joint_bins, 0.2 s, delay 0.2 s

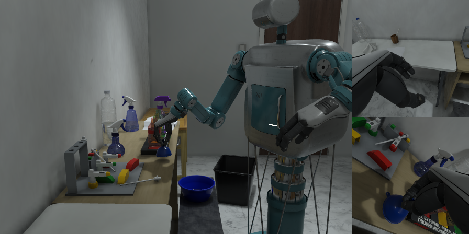R joints 28 17 -24 115 -10 -106 56, 499 -241 834, 0 0 -100, 79 -61 1, 0, tips 16 38 124, 20 50 124, 3 56 125. L joints 8 53 35 112 79 -85 25, 444 429 1007, 10 -52 -85, -98 -17 -1, 50, tips 15 -14 124, 24 -79 125, 6 -79 125. Torso joints 268. Base. Camera 995 956 1225, -41 -89 -21, -90 43 -2

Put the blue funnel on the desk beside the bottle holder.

125 128 127 123 127 133 130 1 127 128 128 128 128 128 128 128 128 128 128 128 128 128 128 128 132 128 128 128 128 128 128 128 128 128 128 128 128 128
